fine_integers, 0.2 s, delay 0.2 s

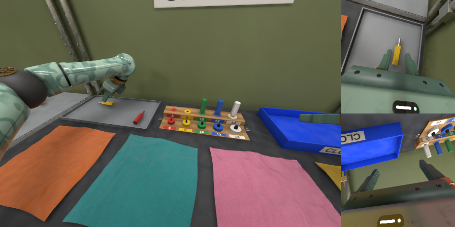R 645 -274 130, 74 34 -58, -37 93 8, 110. L 654 498 52, -10 65 -75, 99 16 1, 36. Base. Head 20 36. Camera 287 30 316, 76 28 -58, 34 -94 0
64530,-27425,13039,-3681,21720,3010,11000,65399,49838,5199,-16378,-19257,-6220,3578,0,0,0,3507,6221

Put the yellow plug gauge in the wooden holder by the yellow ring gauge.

64515,-27424,13048,-3681,21718,3008,11000,65415,50269,4908,-16379,-19124,-6215,3578,10,-8,0,3505,6229
